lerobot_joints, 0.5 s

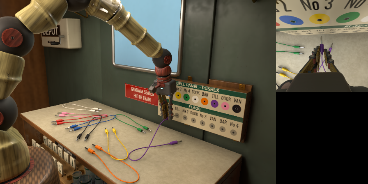R joints -5 19 24 84 5 41 -17, 701 76 127, 20 7 -98, 33 -94 0, 14. Torso joints 188. Base. Camera 156 -710 486, 43 87 -25, 90 -44 1
{"j1.pos": -5.1, "j2.pos": 19.0, "j3.pos": 23.6, "j4.pos": 84.3, "j5.pos": 4.7, "j6.pos": 40.7, "j7.pos": -17.4, "grip.pos": 10, "t1.pos": 187.7, "forward.pos": 0.0, "left.pos": 0.0, "turn_left.pos": 0.0}

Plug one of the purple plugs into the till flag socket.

{"j1.pos": -5.3, "j2.pos": 21.0, "j3.pos": 23.1, "j4.pos": 82.4, "j5.pos": 4.2, "j6.pos": 42.1, "j7.pos": -17.3, "grip.pos": 0, "t1.pos": 187.7, "forward.pos": 0.1, "left.pos": -0.1, "turn_left.pos": 0.0}
